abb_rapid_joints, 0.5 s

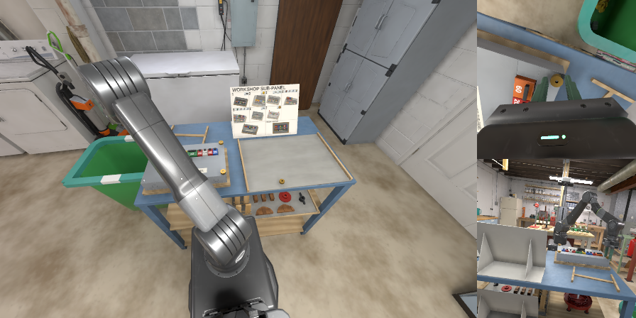R joints -37 51 64 0 66 106, 587 313 96, 0 -1 -100, 94 35 0, 33. Torso joints 457. Camera -90 -12 667, 66 -12 -74, -18 -98 0
MoveAbsJ [-36.9,51.0,63.7,-0.3,65.5,106.5], vmax, fine, tool0;
g_MoveTo 33.4;
Set_torso [456.9];

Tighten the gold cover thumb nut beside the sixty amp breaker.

MoveAbsJ [-36.9,51.1,63.6,-0.2,65.6,42.5], vmax, fine, tool0;
